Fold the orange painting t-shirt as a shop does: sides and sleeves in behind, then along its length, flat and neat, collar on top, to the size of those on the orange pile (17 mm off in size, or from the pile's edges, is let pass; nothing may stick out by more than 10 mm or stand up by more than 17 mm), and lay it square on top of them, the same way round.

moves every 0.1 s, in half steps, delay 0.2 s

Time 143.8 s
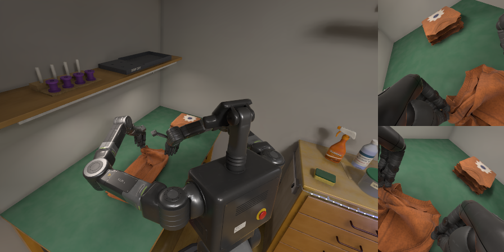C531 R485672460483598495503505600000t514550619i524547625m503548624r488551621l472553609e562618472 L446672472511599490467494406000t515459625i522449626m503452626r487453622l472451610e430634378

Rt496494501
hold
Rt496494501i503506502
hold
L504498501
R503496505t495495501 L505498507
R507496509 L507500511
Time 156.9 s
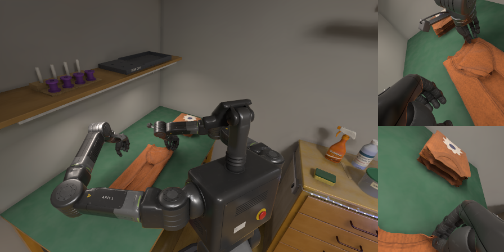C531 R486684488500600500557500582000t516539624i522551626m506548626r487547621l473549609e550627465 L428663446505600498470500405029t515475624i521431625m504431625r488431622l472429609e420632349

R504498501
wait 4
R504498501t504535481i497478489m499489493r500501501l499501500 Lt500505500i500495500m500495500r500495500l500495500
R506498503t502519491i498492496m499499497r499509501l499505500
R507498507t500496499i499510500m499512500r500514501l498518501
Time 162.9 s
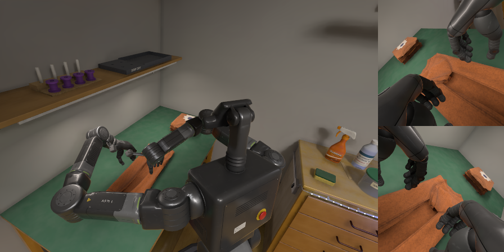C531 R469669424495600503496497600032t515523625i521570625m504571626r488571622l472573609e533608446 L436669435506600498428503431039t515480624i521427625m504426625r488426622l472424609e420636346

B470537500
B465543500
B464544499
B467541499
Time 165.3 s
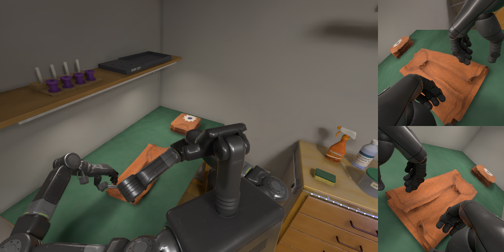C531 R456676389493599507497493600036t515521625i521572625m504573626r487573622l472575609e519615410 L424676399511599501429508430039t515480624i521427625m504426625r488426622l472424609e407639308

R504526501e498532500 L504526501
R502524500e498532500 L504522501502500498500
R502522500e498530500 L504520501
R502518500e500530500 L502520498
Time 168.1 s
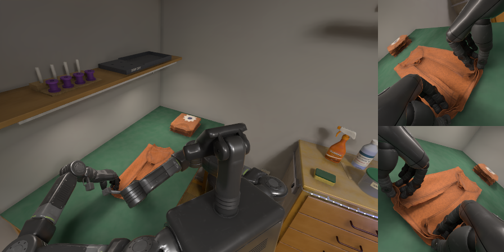C531 R456685392492599510497490599002t516537626i521553626m504556625r487549622l472552610e521630412 L427685402513599502430510430006t516464624i521444626m504443625r488451621l472444609e408644310

Rt504538481i497479491m500490496 Lt499494500i500507499m500506500l500504500
Rt505545475i497475488m501488495 Lt500493499m500506499l500504500
Rm501489495 Li499506498m500503499
Rt505544475 Lt502477491i498514494m501507496
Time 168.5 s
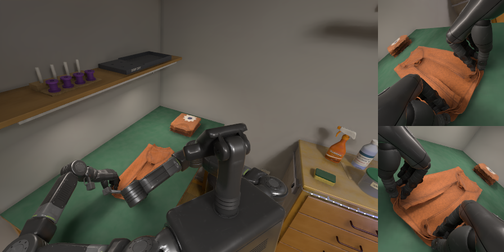C531 R456685393492599510497490599000t516538626i521552626m504554625r487547621l472549610e521630413 L428685402513599502430511430000t515463626i522448626m504447627r488453622l472449609e408644310

Lt504463482i497522490m501510494
Lt506457475i497526487m501512493
Lt506459476
Rt505544475
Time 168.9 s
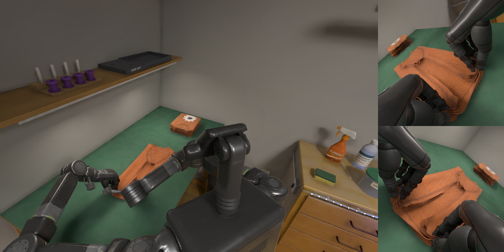C531 R456685393492599510497490599000t516538626i522551626m504554625r487547621l472549610e521630413 L428685402513599502430511430000t515461625i521448626m504450625r488453622l472451609e408644310

hold
Lt506460477m503509495
R502500500 L502498500
R502496500 L502494500
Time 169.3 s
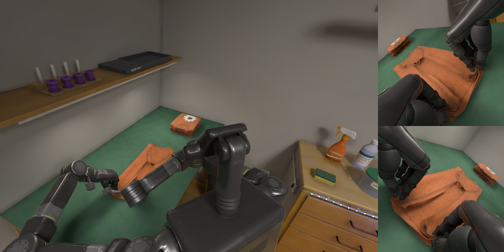C531 R456685393492599510497490599000t516538626i522552626m504554625r487547621l472549610e521630413 L428685402513599502430510430000t514459624i522448626m503451624r488453622l472451609e408644310

R504490501 L502488500
R504482501 L502482500
R504478499m501490495 L502478500
R504476499 L502474500
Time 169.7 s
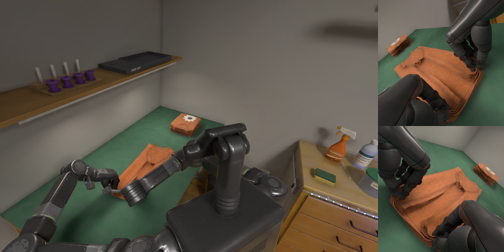C531 R456683393492599510497490599000t513541625i522551626m504554625r487547621l472549610e521629413 L427683402513599501430510430000t515458624i522448626m506450625r488453622l472451609e408643310

R504476501 L502474500
R504476503 L504476503
R505478505 L505480505
R505480505 L505480507
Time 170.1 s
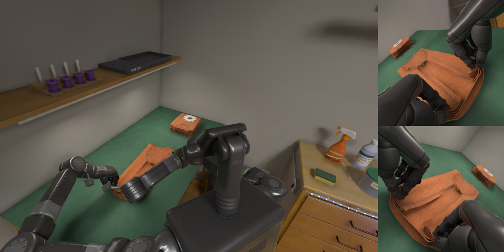C531 R456679393492599510497490599000t513541625i522551626m505554625r487547621l472549610e521626413 L427679402513599502430510430000t515458624i522449626m506450625r488453622l472451609e408642311

R505484505 L503484505
R504490503 L504490503
hold
hold
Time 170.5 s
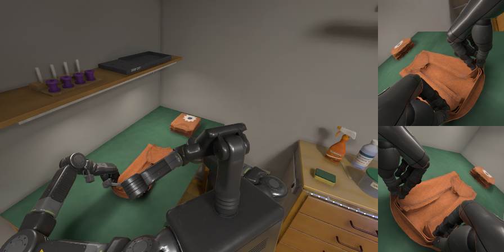C531 R457676394492599510497490599000t513541625i522551626m505554625r487547621l472549610e522624414 L428676403513599502430510430000t515458624i522448626m506450625r488453622l472451609e408641312

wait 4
R503486505 L503486505498498502500
R507474511500502502500 L505472511
R510464518498502502500 L508462517
R511460520498502502500e514458512 L511458520498498500500
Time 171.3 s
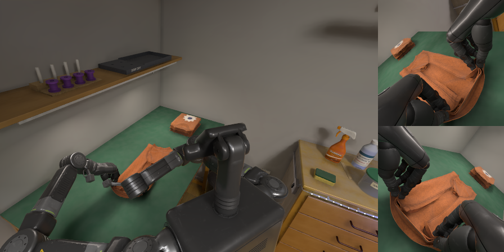C531 R457675395492599510497490599000t513541625i522551626m505554625r487547621l472549610e523623415 L428675404513599501430509429000t515458624i522448626m506450625r488453622l472451609e408640313

R511456524498502502500e518442513 L513456524
R512454528498502502500e522440513 L512454526496498501500
R514456530496502501500e524458516 L514456530496498501500
R515456534496504501500e528466518 L515456534496496501500
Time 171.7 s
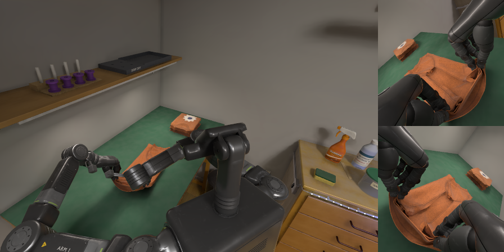C531 R458667399491599508499492600000t513541625i522551626m505554625r487547621l472549610e527613418 L430667408513599500431509428000t515458624i522448626m506450625r488453622l472451609e409637319

R515458536e528466516 L515460538
R517460539498502502500e530458514 L516460541498498502500
R518464541e534464517 L516464541498498502500
R518468543497502504500e534464515 L518466541
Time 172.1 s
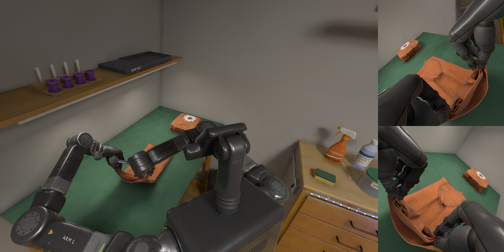C531 R461658407490599506501494600000t513541625i522551626m505554625r487547621l472549610e533606421 L432659416512599497432506427000t515458624i522448626m506450625r488453622l472451609e411632329

R516472541e533462511 L516470541498498500500
R517474539500502502500 L517474539
R515478534 L515480534498498502500
R512484528498502500500 L512484528500498502500
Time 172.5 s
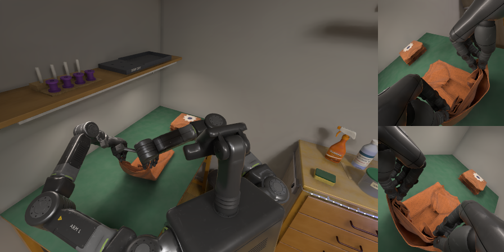C531 R464653415488599505502495600000t513541625i522551626m505554625r487547621l472549610e540598424 L435653424512599496433505426000t515458624i522448626m506450625r488453622l472451609e414628338

R508490517 L508490515
L503494505
hold
hold
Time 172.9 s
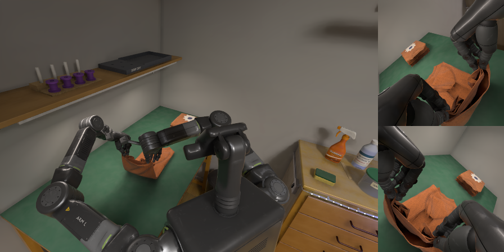C531 R466650420489599504503496600000t513541625i522551626m505554625r487547621l472549610e542598425 L437650429511599495434504425000t515458624i522448626m506450625r488453622l472451609e416627342

hold
hold
B501498500
B507492500
B516481501
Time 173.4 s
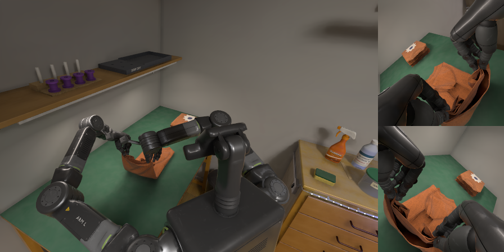C531 R466650420489599504503496600000t513541625i522551626m505554625r487547621l472549610e543598426 L437650429511599495434504425000t515458624i522448626m506450625r488453622l472451609e417627342

R505500507500500502500 L505500507498500500500 B524470501
B531462500
L505498505 B536456500
B538453501
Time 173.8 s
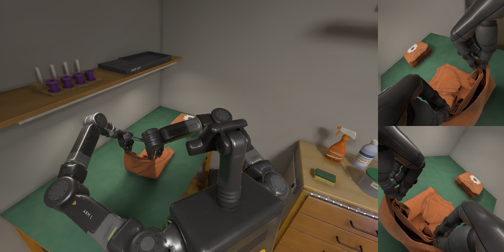C531 R470650431488599505503496600000t513541625i522551626m505554625r487547621l472549610e548598440 L441650440512599495434504425000t515458624i522448626m506450625r488453622l472451609e422627357

B538453501
B536457501
B530463500
B522472500
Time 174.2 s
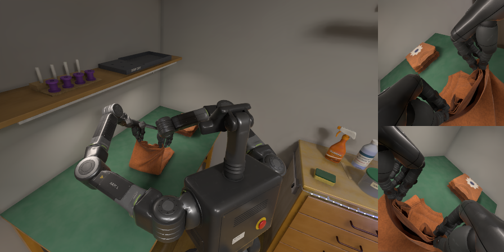C531 R477650453488599504503496600000t513541625i522551626m505554625r487547621l472549610e554598458 L448650462512599495434504425000t515458624i522448626m506450625r488453622l472451609e428627375

B515482500
B506493500
hold
hold
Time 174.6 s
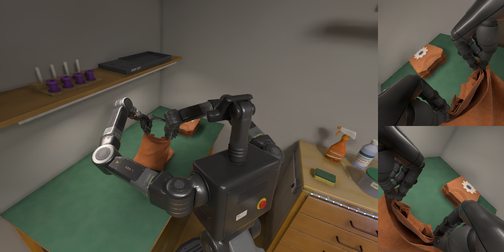C531 R484650470488599504503496600000t513541625i522551626m505554625r487547621l472549610e560598475 L454650479511599495434503425000t515458624i522448626m506450625r488453622l472451609e434627391

hold
hold
hold
hold
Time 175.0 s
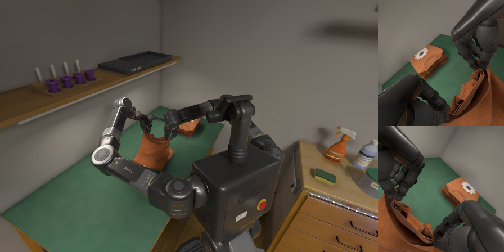C531 R483650468488599505503496600000t513541625i522551626m505554625r487547621l472549610e560598474 L453650477512599495434504425000t515458624i522448626m506450625r488453622l472451609e434627391

hold
hold
hold
R504498501 L504498501
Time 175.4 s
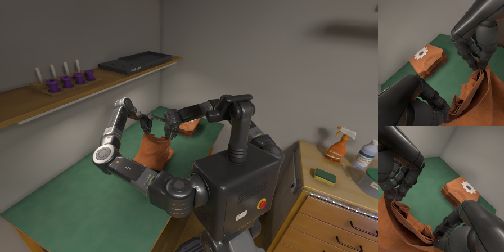C531 R483650469488599504503496600000t513541625i522551626m505554625r487547621l472549610e560598474 L454650478512599495434504425000t515458624i522448626m506450625r488453622l472451609e434627391

R505502505 L505502505
R507508511 L507508511
R508514517500502502500 L510514518498498500500
R511518524498504502500 L511518522
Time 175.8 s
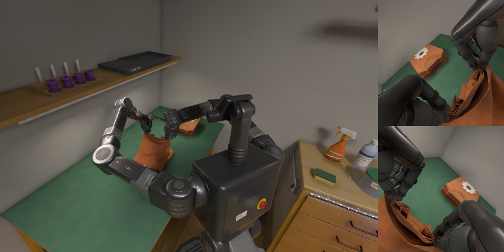C531 R483651469488599504503496600000t513541625i522551626m505554625r487547621l472549610e560598475 L454651478512599495434504425000t515458624i522448626m506450625r488453622l472451609e434627392

R512522526498504502500 L511520524498498500500
R512524526 L511524526498496502500
R511528524499502504500 L511528526
R511532524499504504500 L511530524500496500500
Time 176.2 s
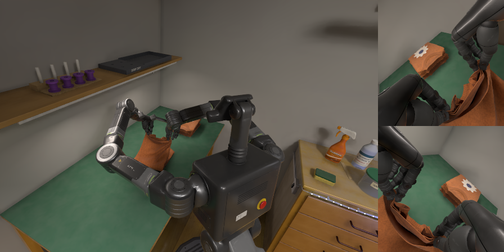C531 R485655474487599504505497600000t513541625i522551626m505554625r487547621l472549610e563601478 L456655483512599494435503424000t515458624i522448626m506450625r488453622l472451609e437628396

R511534524497504504500 L511534524500496500500
R511534520 L511534522498496500500
R509536519499502504500 L509536519
R510536518499504504500 L508536515498498500500
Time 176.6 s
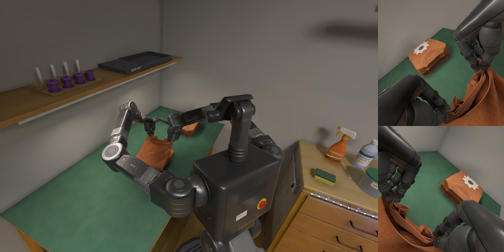C531 R486661479485599503507498600000t513541625i522551626m505554625r487547621l472549610e565604480 L457661488512599493437502422000t515458624i522448626m506450625r488453622l472451609e439631399

R508534513 L508534513498498502500
R507534511498502502500 L506532513498498502500
R507530509500502502500 L507530509498498500500
R505526507500502502500 L505528507
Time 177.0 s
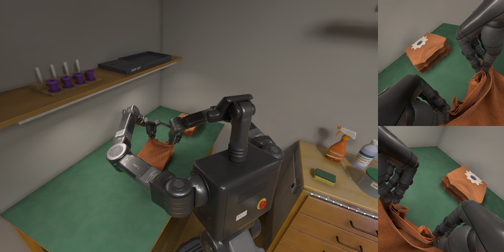C531 R487669482483599502509499600000t513541625i522551626m505554625r487547621l472549610e567609482 L458669491512599492438501421000t515458624i522448626m506450625r488453622l472451609e442634402

R503518505 L503518505500498500500
L502508500
hold
R502498498
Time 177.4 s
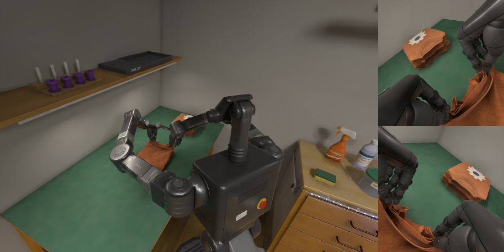C531 R488675484482598502510500600000t513541625i522551626m505554625r487547621l472549610e568612483 L459675493513599491439500420000t515458624i522448626m506450625r488453622l472451609e444636404

hold
hold
R502498498
hold
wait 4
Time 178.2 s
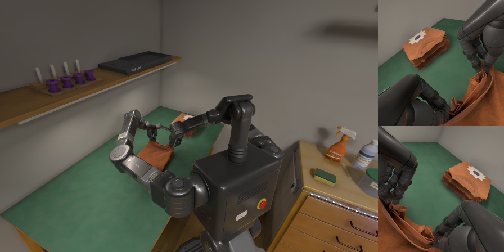C531 R488675484482598502510500600000t513541625i522551626m505554625r487547621l472549610e568612483 L459675493513599491440500420000t514457624i522448626m506450625r488453622l472451609e444636404

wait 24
Lm499511494
hold
hold
hold
hold
hold
hold
hold
hold
hold
hold
hold
hold
hold
hold
hold
hold
hold
R504500503 L504500503
R505502505498500502500 L503502505
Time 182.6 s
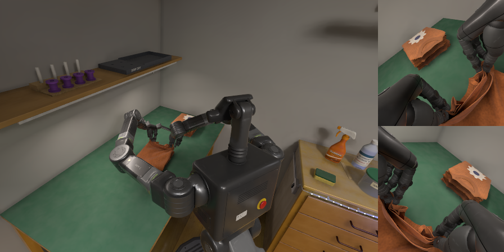C531 R488675484482598502510500600000t513541625i522551626m505554625r487547621l472549610e568612483 L459675493513599491440500420000t514457624i523448626m508450625r488453622l472451609e444636404

R505504509 L505504509
R507506509 L507504509498502502500
R507506511 L507504511
R509506511 L507504511
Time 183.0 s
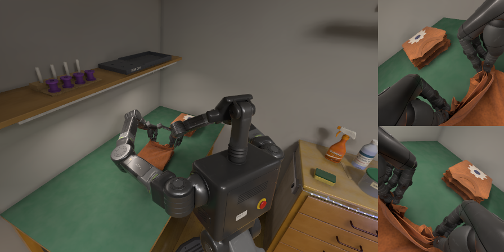C531 R489676486482598501510501600000t513541625i522551626m505554625r487547621l472549610e569613483 L460676495512599490439500421000t514457624i523448626m508450625r488453622l472451609e446636406

R507504511498500500500 L507506511
R505504509498498500500 L505506509500500502500
R505504509 L505504509
R505504507 L503502506
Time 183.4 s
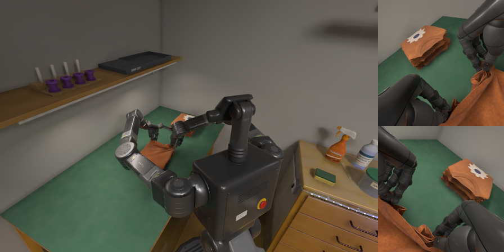C531 R490678488482598500510502600000t513541625i522551626m505554625r487547621l472549610e570614484 L460678497512599489439499421000t514457624i523448626m508450625r488453622l472451609e448636408

hold
hold
hold
hold
